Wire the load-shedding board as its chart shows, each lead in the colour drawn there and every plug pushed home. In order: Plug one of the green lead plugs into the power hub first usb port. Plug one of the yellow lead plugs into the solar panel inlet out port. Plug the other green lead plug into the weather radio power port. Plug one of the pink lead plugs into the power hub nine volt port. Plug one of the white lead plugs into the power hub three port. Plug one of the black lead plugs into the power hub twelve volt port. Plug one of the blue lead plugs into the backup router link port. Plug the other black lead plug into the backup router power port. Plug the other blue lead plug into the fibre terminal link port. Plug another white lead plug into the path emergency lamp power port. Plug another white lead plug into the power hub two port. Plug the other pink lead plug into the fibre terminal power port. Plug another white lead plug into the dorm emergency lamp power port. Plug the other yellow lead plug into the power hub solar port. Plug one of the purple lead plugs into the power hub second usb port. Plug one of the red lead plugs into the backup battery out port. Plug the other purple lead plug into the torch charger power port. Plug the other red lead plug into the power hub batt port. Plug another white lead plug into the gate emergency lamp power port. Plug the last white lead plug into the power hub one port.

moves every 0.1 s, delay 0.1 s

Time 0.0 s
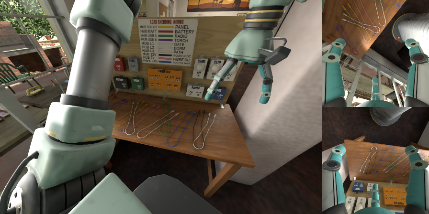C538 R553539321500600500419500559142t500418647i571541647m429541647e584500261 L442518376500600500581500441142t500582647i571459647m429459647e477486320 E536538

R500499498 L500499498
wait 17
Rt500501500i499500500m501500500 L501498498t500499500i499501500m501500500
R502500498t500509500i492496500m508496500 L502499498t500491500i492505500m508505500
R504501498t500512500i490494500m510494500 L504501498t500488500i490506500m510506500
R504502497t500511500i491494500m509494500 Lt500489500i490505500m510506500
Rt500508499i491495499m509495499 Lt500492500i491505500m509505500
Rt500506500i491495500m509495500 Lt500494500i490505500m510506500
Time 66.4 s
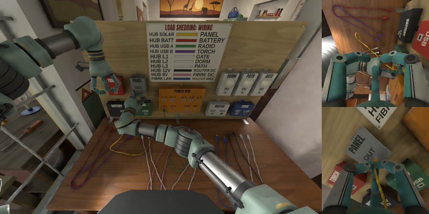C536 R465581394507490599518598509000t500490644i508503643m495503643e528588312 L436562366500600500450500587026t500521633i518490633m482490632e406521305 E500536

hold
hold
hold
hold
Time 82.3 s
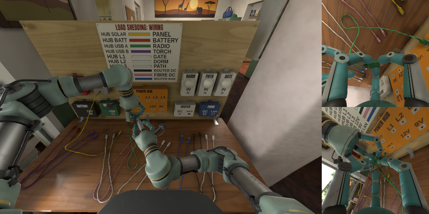C536 R474593345457500590516598507026t500480647i518511647m482511647e566607306 L465596358506600508421500561018t500516631i514493631m483492632e405541312 E500536

R490505517499495500500t500503499i497498498m504498498
R491503515t500508497i490494495m510494495
R493500513t500503499i496497498m504497498
R495499507t500507497i491495496m509495496
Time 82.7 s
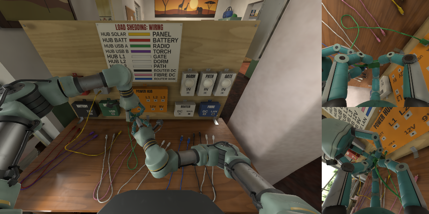C536 R471595350453501588516599507012t500485645i512507644m489507644e567604308 L465596358506600507421500561018t500516631i514493631m483492632e405541312 E500536

Rt500510495i488493493m512493493
Rt500497502i504503503m495503503
Rm493504504
Rt500499501i500500501m500500501 Lt500499500i495497498m510505493
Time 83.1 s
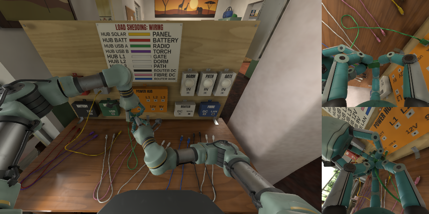C536 R470595351453501588516599507010t500486646i511506645m489506645e566603309 L465596358506600508421500561018t500516631i514493631m483492632e405541312 E500536

R501499500t500504499i495497498m505497498
R500499502t500506497i493496496m508496496
R499499503t500502501i499500502m500500502
R499498503t500498501i503502502m497502502
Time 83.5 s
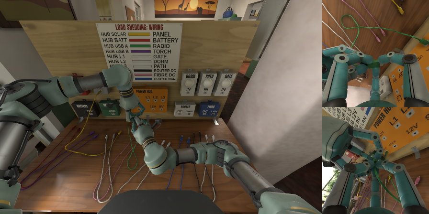C536 R469595352453501588516599507003t500489645i508505644m493504644e566603309 L465596358506600508421500561018t500517631i514493631m483492631e405541312 E500536

Rt500504499i495497498m505497498
Rt500512494i486492491m514492491
Rt500514493i483490489m517490489
Rt500513493
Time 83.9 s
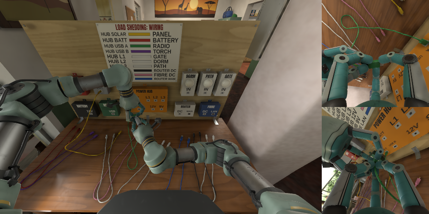C536 R469595352453501588516599507001t500490645i507504644m494504644e566602309 L465596358506600508421500561018t500517631i514493631m483492631e405541312 E500536

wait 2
Rt500513493 Li498499499m505502497
Lt500500499i499500500m501500500
Lt500502500i501499500m499499500
Lt500503500i503498500m498499500
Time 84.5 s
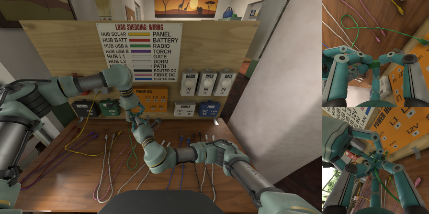C536 R469595352453501588516599507001t500490645i507504644m494504644e566602309 L465596358506600508421500561019t500518631i514493631m482492632e405541312 E500536

Lt500504500i504497500m497498500
hold
Lt500502500
Lt500502500i502498501m500499500
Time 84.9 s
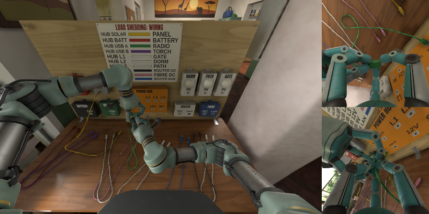C536 R469595353453501588516599507001t500490645i507504644m494504644e566602310 L465596358506600507421500561027t500522631i518490631m479490632e405541312 E500536

Lt500502501i502498501
Lm500499501
Li502499501
Li502499501m500499500
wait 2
L497495502
L494489506
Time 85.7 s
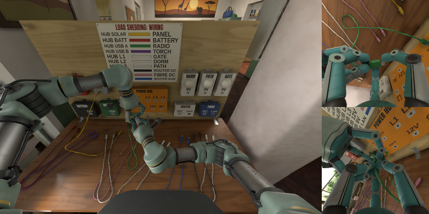C536 R469595353453501588516599507001t500490645i507504644m494504644e566602309 L465596358506600507421500561031t500524632i521489632m479488632e405541312 E500536

L491478507
L491470505499501501500
L493468498498509502500
L497472491497518504500
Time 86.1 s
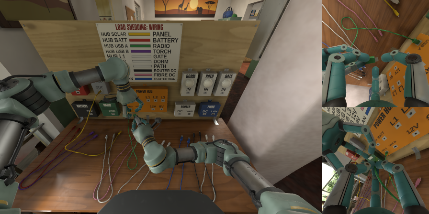C536 R469595353453501588516599507001t500490645i507504644m494504644e566602309 L462589360505600507422500562032t500524632i521489632m479488632e405538311 E500536

L500482487496524504500
L503493486496525505500
L503499488497521504500
L503501490498516503500
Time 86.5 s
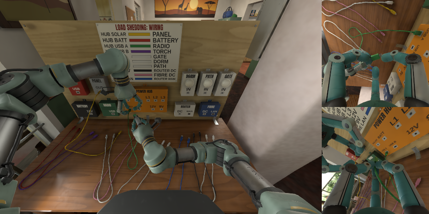C536 R469595353453501588516599507001t500490645i507504644m494504644e566602310 L461584356501600501443500582032t500524632i521489632m479488632e407534311 E500536

L502500493498509502500
L502500496499504501500
hold
hold
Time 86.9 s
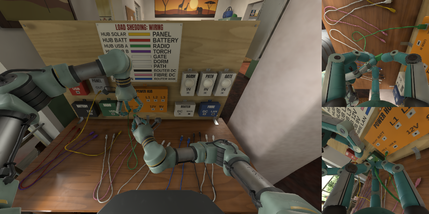C536 R469595353453501588516599507001t500490645i507504644m494504644e566602310 L462585355500600500450500586032t500524632i521489632m479488632e407534311 E500536

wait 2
B500506500
B500516500
B500527499
B499537499
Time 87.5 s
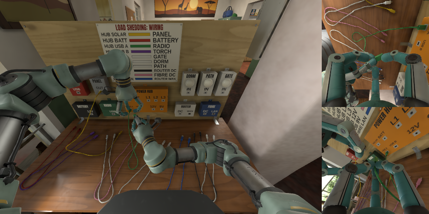C536 R469594353453501588515599507001t500490645i507504644m494504644e564602310 L461584355499600500450500586032t500524632i521489632m479488632e405534311 E500536

B499546500
B499553500
B499558500
B499561499
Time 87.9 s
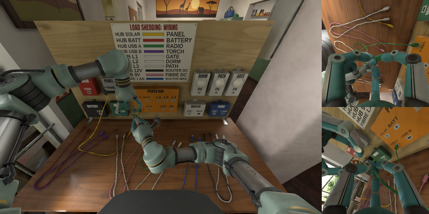C536 R469595353453501588516598507001t500490645i507504644m494504644e562602310 L461585355500600500450500586032t500524632i521489632m479488632e404535311 E500536

B499561499
B499559500
B499555500
B500549500
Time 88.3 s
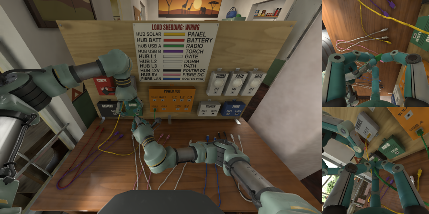C536 R469595353453501588516598507001t500490645i507504644m494504644e566602309 L462585355500600500450500586032t500524632i521489632m479488632e408534311 E500536

B500541500
L504498499 B500532500
B499521499
B500509500
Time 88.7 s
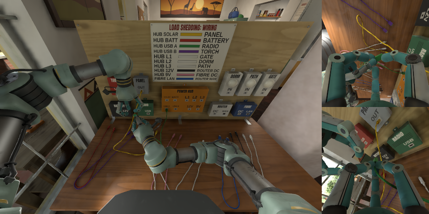C536 R470595353453501588516598507001t500490645i507504644m494504644e567602309 L463585355500600500450500586032t500524632i521489632m479488632e409534311 E500536

hold
hold
hold
hold
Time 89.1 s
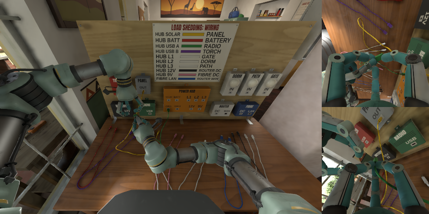C536 R470595353453501588515599507001t500490645i507504644m494504644e566602309 L462584355499600500450500586032t500524632i521489632m479488632e407534311 E500536

hold
hold
hold
hold
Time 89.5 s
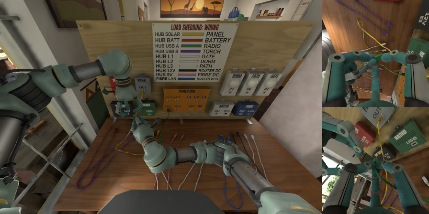C536 R469595353453501588516598507001t500490645i507504644m494504644e566602310 L462585355500600500450500586032t500524632i521489632m479488632e408534311 E500536

R504506505500504502500
R506515512500508503500
R509527521500514505500
R511535527500518507500
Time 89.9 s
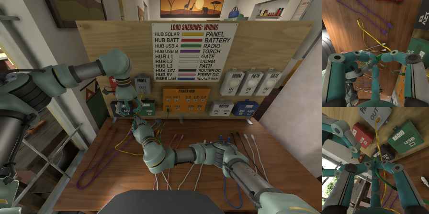C536 R470598355458500591514599506001t500490645i507504644m494504644e564606307 L462584355500600500450500586032t500524632i521489632m479488632e407534311 E500536

R513542533500521508500
R514546535500523508500
R515546537500523508500
R514543536500521508500
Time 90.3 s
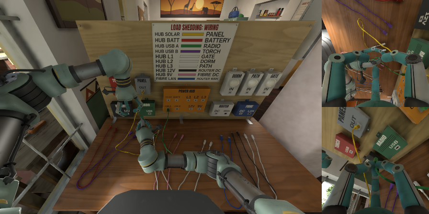C536 R474610366478498598507600504001t500490645i507504644m494503644e557614302 L462585355500600500450500586032t500524632i521489632m479488632e407534311 E500536

R512537536500517507500e465505493
R509530536500513505500
R506521532499508503500
R504513526
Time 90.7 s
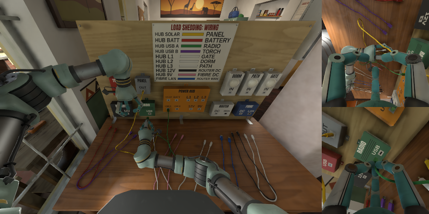C536 R479626380501497600499600503001t500490645i507504644m494503644e544617298 L462585355500600500450500586032t500524632i521489632m479488632e408534311 E500536

R502506516
hold
hold
hold
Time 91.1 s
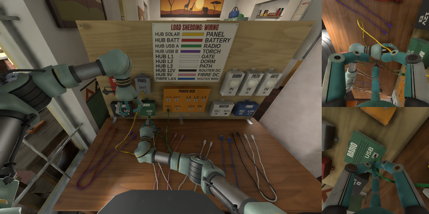C536 R480628386503498600498600502001t500490645i507504644m494503644e541616299 L462585355500600500450500586032t500524632i521489632m479488632e408534311 E500536

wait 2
R500499505502501500500
R500500511503502500500
R499499514503502500500
R500499513
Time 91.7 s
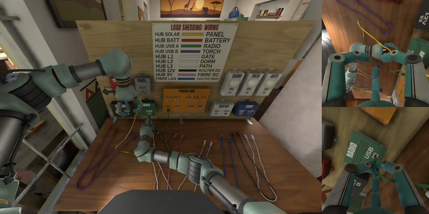C536 R480629389505496600499600504001t500490645i507504644m494503644e538614300 L462585355500600500450500586032t500524632i521489632m479488632e408534311 E500536

R500499510
R501498507501500500500
R501498504
hold
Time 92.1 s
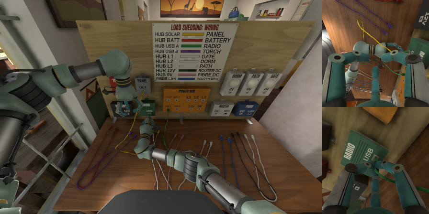C536 R479629392505494600499600506001t500490645i507504644m494503644e536613300 L462585355500600500450500586032t500524632i521489632m479488632e408534311 E500536

hold
hold
R502498503
R502498506
R502498508
